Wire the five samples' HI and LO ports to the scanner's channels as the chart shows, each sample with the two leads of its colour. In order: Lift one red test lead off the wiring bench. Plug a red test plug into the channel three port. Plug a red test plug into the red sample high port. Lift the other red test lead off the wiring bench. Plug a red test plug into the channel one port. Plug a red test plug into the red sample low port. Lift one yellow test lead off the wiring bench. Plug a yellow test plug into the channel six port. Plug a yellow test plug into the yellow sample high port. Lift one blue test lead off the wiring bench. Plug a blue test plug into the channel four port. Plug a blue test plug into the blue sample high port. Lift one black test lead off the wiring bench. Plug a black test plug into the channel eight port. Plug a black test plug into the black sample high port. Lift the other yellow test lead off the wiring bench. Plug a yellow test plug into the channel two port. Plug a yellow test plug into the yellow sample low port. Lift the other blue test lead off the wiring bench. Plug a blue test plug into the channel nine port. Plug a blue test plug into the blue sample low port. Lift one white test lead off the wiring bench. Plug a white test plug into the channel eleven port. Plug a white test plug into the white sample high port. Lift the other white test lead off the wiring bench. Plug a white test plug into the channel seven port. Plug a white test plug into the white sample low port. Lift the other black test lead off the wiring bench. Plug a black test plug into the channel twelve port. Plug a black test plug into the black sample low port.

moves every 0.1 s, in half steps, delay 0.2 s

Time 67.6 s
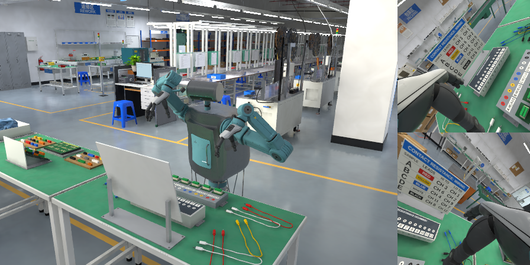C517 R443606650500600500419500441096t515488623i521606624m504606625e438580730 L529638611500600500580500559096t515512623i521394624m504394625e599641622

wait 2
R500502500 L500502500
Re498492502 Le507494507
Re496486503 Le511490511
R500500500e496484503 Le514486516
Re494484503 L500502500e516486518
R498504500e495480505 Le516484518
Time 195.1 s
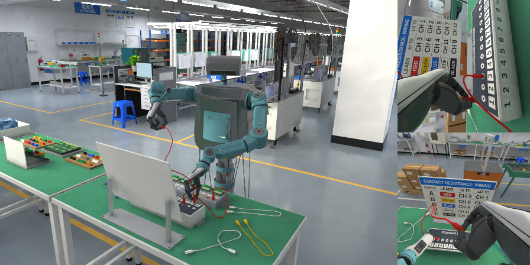C517 R451613619553581475426531441001t519535606i519556608m506545562e435587716 L490685582515581444594505533000t515463624i516442625m507455563e573628637

hold
L502500498
hold
R500500500500500498500
hold
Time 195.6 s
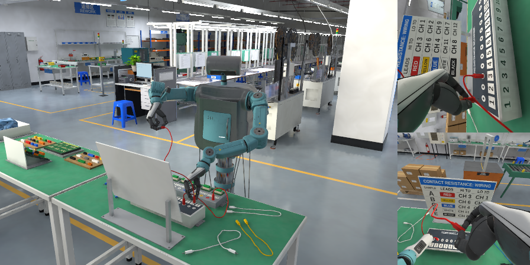C517 R451613619553581475425530441001t519535606i519556608m506545562e435587716 L490685582515581444594505533000t515463624i516442625m507455563e573628637

hold
L500510498
L498518498
L498516500
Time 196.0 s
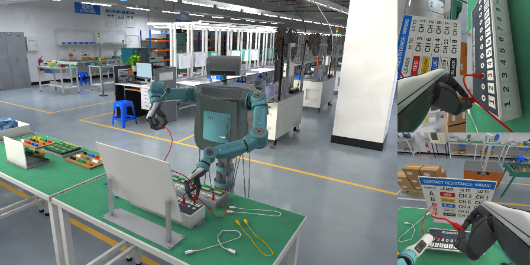C517 R451613619554581475426531441001t519535606i519556608m506545562e435588716 L490685582515581444594505533000t515463624i516442625m507455563e573628637

L498510500
L500508500500500502500
L500508500
L502510500
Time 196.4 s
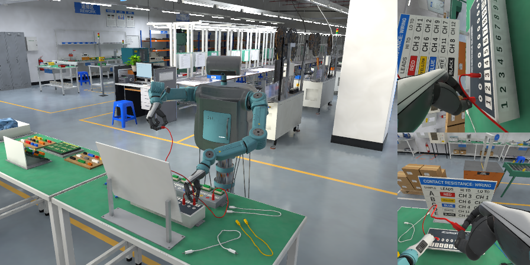C517 R451613619554581475426531441001t519535606i519556608m506545562e435588716 L490688581515581443594505533000t515463624i516442625m507455563e572630638

L500508500
L500506500
hold
R500500500 Lt504476490
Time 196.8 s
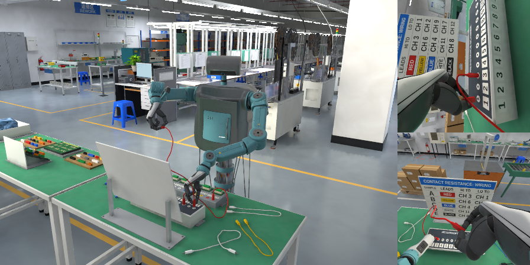C517 R451613619554581475426531441001t519535606i519556608m506545562e435588716 L490689581515581443594506533000t515463624i516442625m507455563e572630638

hold
Rt500517489
L500506500t506470485i506529485
L500510500502500498500t506469484i506530484
L502516500t504468484i506531484
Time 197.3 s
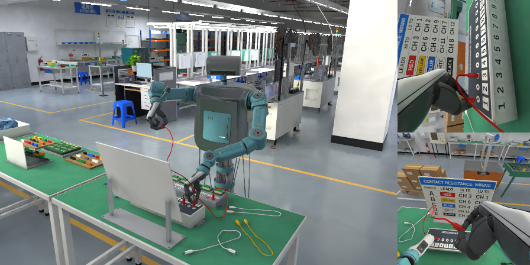C517 R451613619554581475426531441001t518535606i519556608m506545562e435588716 L490690581515581443594506533000t515462624i516442625m507455563e572631638

L506520501
L508522503
L510526503
L512532503e501504506
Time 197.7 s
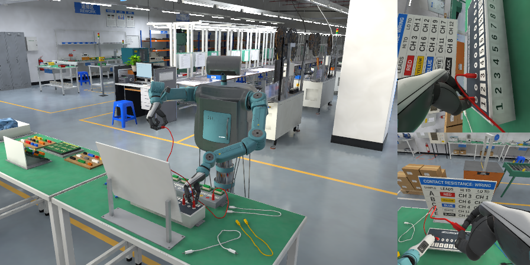C517 R451613619554581475426531441000t518535606i519556608m506545562e435588716 L490691582515581444594506533000t514461623i516442625m507455563e571631639

L514536504
L514532502
L514530504i507533483
L510520501
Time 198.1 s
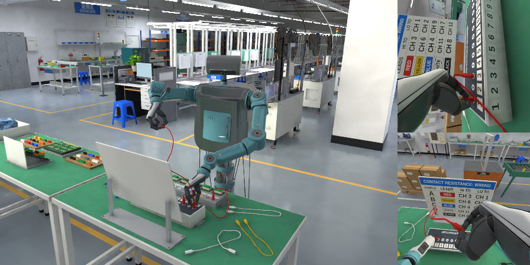C517 R451613619554581475426531441001t518535606i519556608m506545562e435587716 L490693582513581443594507532000t512460623i516441625m507455563e572631639

L504506497
L503500494
hold
L504502498
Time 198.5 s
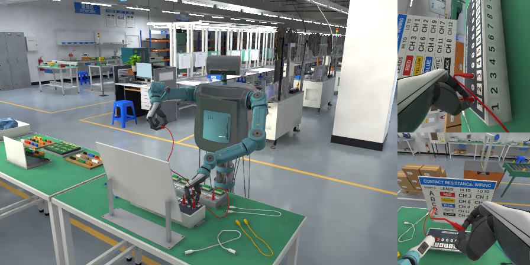C517 R451613619554581475426531441001t518535606i519556608m506545562e435587716 L490693582514582444594506532000t512460623i516441625m507455563e572631639

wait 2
Lt506473487i506530485m500500501
Lt504488495i503516493m500502503
Lt503507500i500498499m499500506
Lt502513501i499492500m499501507
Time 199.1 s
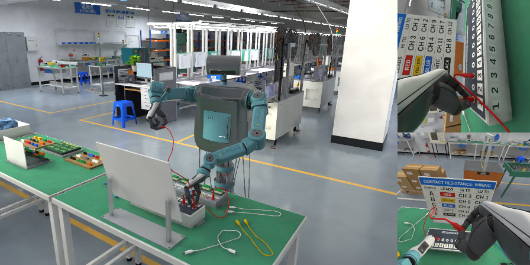C517 R451613619554581475426531441001t518535606i519556608m506545562e435587716 L490693582514582444594506532000t513461623i516441625m507455563e571631639

Lt502514501i499491500
Li499492500m500500502
Lt500503500m500500502
Li500497500m500500502
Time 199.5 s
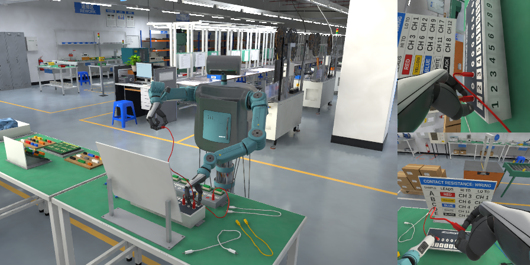C517 R451613619554581475426531441001t518535606i519556608m506545562e435587716 L491693582515582444594505533013t515473624i515433625m506457570e571631639

L498494502m500500502
L497484508m500500502
L496472514i500500501m500500502
L496462518i500502500
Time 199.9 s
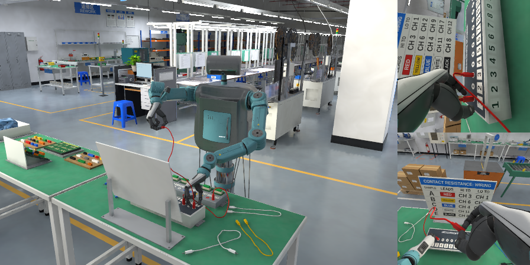C517 R451613619554581475426531441001t518535606i519556608m506545562e435587716 L491692582515582444594505533017t515474624i515430625m506457572e572631639

L493452521i500503500
L493446525i500503500
L504450535
L522464549
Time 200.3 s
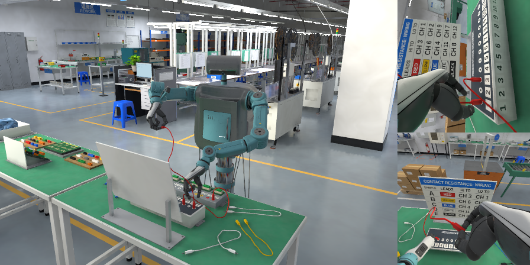C517 R451613619554581475426531441001t518535606i519556608m506545562e435587716 L490685586515582444594505533016t515474624i515430625m506457574e574629637

L541470563e553492492
L549466577e559490493
L550456583504500502500
L544446584513502506500
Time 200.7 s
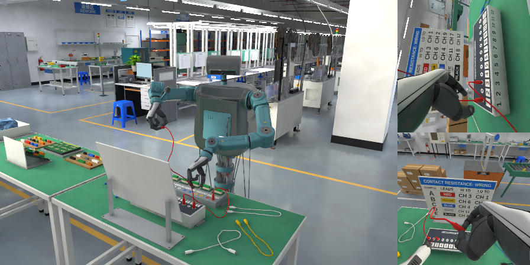C517 R451613619554581475426531441001t518535606i519556608m506545562e435587716 L495675598515581444594505533015t515474624i515432626m506457574e581627636

L529430574521502511500
L511414562528504516500
L490404545532504518500
L475398527532504518500e496454483
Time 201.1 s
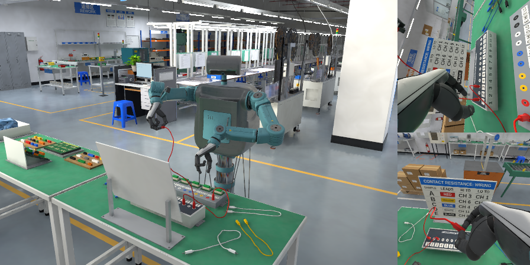C517 R451613619554581475426531441001t518535606i519556608m506545562e435587716 L502665613510586450594508532015t515474624i515432626m506457574e593623635

L460398513532504518500
L451398502532504518500
L448400498530504518500
L446402493528504518500
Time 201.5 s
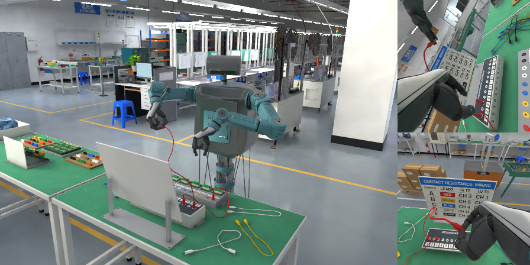C517 R451613619554581475426531441001t518535606i519556608m506545562e435587716 L496642620495596473594514531015t515474624i515432626m506457574e593615632

L445404491528504518500
L443406489530504518500
L443408489530504518500
L445410487530504520500
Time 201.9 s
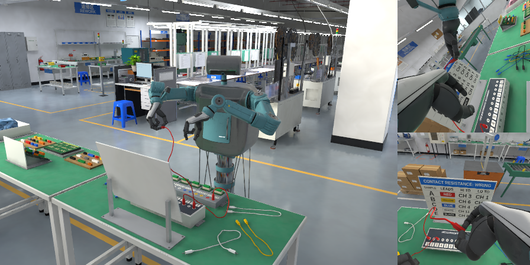C517 R451613619554581475426531441001t518535606i519556608m506545562e435587716 L486624620484598491593518532015t515474624i515432626m506457574e583608630

L447420488532504522500
L447432486532504522500
L446450481532504520500
L445468475530504520500
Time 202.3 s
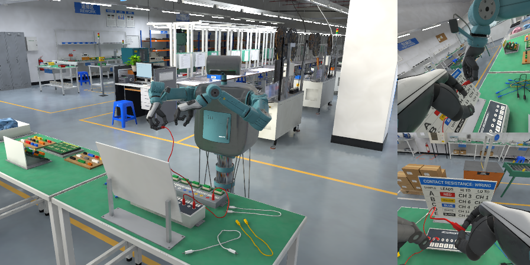C517 R451613619554581475426531441001t518535606i519556608m506545562e435587716 L472603618469593518591524534015t515474624i515432626m506457574e571602630

L447488469522502515500
L452502466511500507500
L465508476
L483506488
